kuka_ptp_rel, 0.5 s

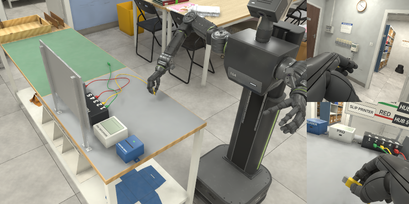R joints 80 111 -116 124 66 -5 41, 361 -387 49, 24 44 -87, 97 -18 17, 2, tips 15 41 101, 18 58 107, 3 54 107, -8 32 50, -18 32 45. L joints -14 87 40 138 39 -67 121, 488 338 397, 81 -35 -46, -52 -79 -32, 81, tips 13 10 103, 18 -89 104, 3 -89 105, -11 -90 102, -24 -88 86. Torso joints 676. Base. Camera 1151 598 912, -50 -63 -60, -79 62 1

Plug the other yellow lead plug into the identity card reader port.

R: PTP_REL {A1 7.73, A2 -3.76, A3 -2.74, A4 -5.32, A5 47.23, A6 -8.09, A7 -31.81}
R: GRIP(0.0)
L: PTP_REL {A1 2.41, A2 -0.22, A3 -2.35, A4 0.04, A5 -0.07, A6 -0.15, A7 -0.19}
